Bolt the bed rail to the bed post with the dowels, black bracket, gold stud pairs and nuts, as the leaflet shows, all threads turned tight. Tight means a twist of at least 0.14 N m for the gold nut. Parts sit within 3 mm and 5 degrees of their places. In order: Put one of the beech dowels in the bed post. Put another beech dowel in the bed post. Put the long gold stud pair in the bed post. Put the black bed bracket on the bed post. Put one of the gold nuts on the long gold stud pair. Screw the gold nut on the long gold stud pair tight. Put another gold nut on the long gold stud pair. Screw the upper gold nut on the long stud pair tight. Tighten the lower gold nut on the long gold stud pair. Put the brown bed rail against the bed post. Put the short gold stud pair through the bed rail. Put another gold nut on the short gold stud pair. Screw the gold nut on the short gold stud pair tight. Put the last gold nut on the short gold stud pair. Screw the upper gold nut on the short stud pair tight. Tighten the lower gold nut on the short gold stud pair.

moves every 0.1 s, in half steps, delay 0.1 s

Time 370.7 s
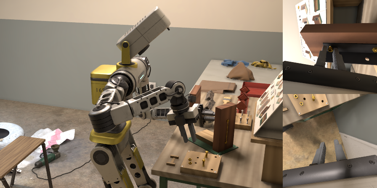C519 R545655553530595493585470456024e464622532 L593669644586492450516598511018e503694727

L500502498441500585500
L504502502451500570500
L504502502472500543500
L502500500493500512491
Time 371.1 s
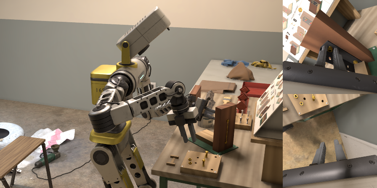C519 R545655553530595493585470456024e464622532 L594669644583520448462588473018e510693724

L502500502521500471500
L500500502542502440500
L500500500536502450496
L500500500515500479500
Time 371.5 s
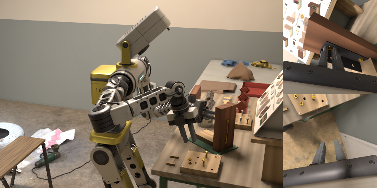C519 R545655553530595493585470456024e464622532 L594669644586508450484598489012e509693726

L500500500504500496496
hold
hold
hold
L500500502521500469500
